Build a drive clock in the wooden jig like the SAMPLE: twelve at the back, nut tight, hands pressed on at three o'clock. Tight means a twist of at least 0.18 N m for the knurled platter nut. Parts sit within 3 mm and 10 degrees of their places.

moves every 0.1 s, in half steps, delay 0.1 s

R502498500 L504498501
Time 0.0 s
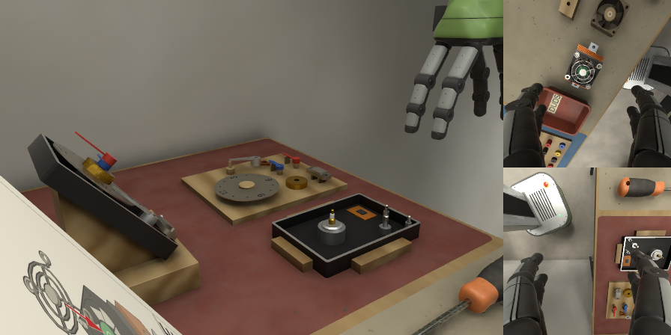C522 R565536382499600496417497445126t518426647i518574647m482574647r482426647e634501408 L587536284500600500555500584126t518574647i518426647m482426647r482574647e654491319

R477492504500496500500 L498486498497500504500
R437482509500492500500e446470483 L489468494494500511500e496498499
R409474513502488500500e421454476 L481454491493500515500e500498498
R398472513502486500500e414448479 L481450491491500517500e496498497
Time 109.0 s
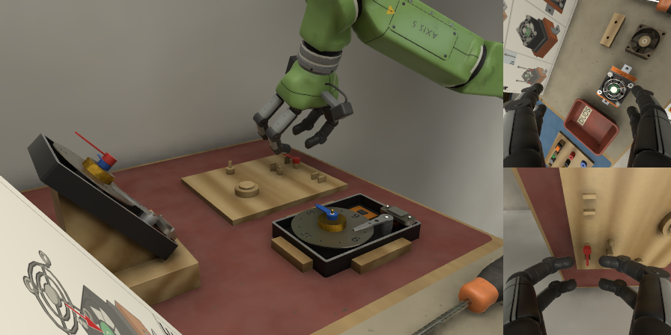C522 R513556418478591534415500447031t518476631i518523631m482524630r482477630e599526403 L577531279461590480547538580126t518574647i518426647m482426647r482574647e654523319

R502518498500502500500t500507500i500495500m500495500r500505500
R502520500i500495500
R502514500i500495500m500495500r500505500
R504508501t500502500i500495500m500495500r500505500
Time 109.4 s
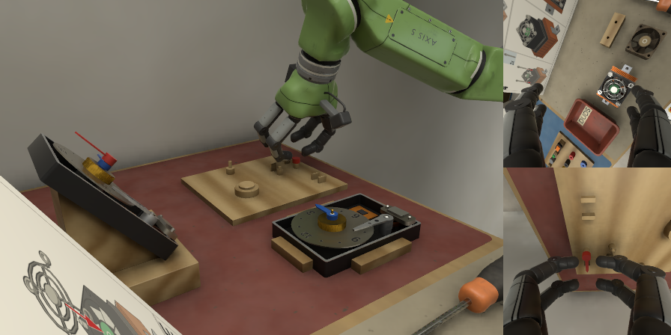C522 R513559418479591535415500447020t518483631i518519631m482519630r482481630e599527403 L577531279461590480547538580126t518574647i518426647m482426647r482574647e654523319

Ri500495500m500495500
Rt500502500i500495500m500495500r500504500
R502498500t500503500i500495500m500495500r500505500
Rt500504500i500496500m500496500
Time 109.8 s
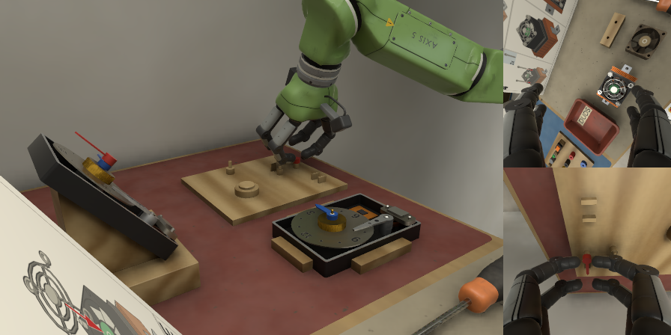C522 R513560418478591535415500447013t518485631i518513631m482514630r482486630e600528403 L577531279461590480547538580126t518574647i518426647m482426647r482574647e654523319

Rt500504500m500497500r500504500
Rt500499500i500499499m500499500r500501500
Rt500501498i500496497m500497498r500503498
R504494501i500494497m500496498r500503498
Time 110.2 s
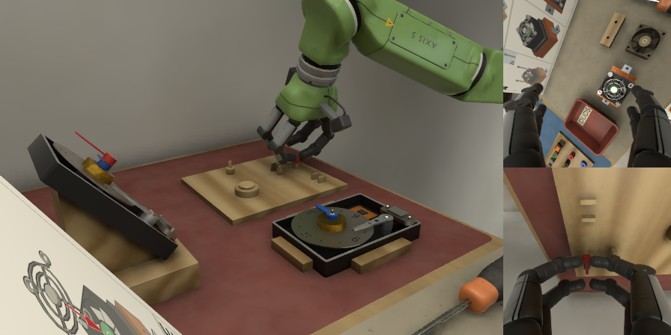C522 R513560418478591535415500447009t518487631i518511631m482510630r482490630e600528403 L577531279461590480547538580126t518574647i518426647m482426647r482574647e654523319

R504490501t500503498i500493497m500495497r500504498
R504482501t500504498m500496498r500504498
R504478501i500493497m500496499
R502474500t500505498r500503499
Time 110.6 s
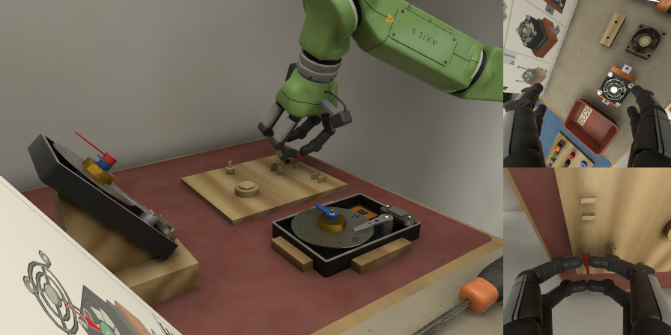C522 R513558418478591535415500447008t518487630i518510631m482506628r482493628e600527403 L577531279461590480547538580126t518574647i518426647m482426647r482574647e654523319

R502476500
R502482500i500493496
hold
R502496500t500504498i500494497m500499499r500502499
